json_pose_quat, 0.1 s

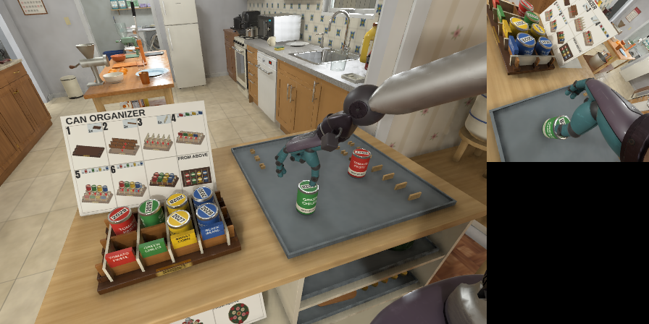R 462 122 141, 0 0 -100, 79 61 1, 68, tips 15 5 124, 24 89 125, 6 88 126, -10 41 66, -21 39 60. Base. Camera 32 382 528, 79 -22 -57, -30 -95 -5
{"arm": {"position": [0.462, 0.122, 0.141], "rotation": [0.002, 0.439, 0.898, 0.002], "gripper": 0.068, "thumb": [0.015, 0.005, 0.124], "index": [0.024, 0.089, 0.125], "middle": [0.006, 0.088, 0.126], "ring": [-0.010, 0.041, 0.066], "little": [-0.021, 0.039, 0.060]}, "base": [0.000, 0.000, 0.000]}

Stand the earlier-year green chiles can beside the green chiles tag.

{"arm": {"position": [0.462, 0.087, 0.133], "rotation": [0.000, 0.444, 0.896, 0.001], "gripper": 0.069, "ring": [-0.010, 0.040, 0.065]}}
